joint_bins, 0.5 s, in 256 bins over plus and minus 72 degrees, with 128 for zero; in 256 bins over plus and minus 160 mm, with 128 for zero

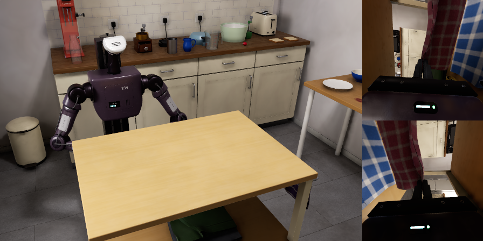R joints 7 30 -59 108 58 -24 -75, 543 -126 581, 99 -4 -14, 14 0 99, 3. L joints 11 32 -60 106 45 -22 -66, 557 70 581, 98 -17 -14, -14 0 -99, 3. Torso joints 399. Base. Camera 1813 -313 1597, -82 34 -47, 38 92 0

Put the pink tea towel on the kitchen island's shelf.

147 116 139 100 109 121 139 4 150 116 134 99 102 128 146 0 127 128 128 128
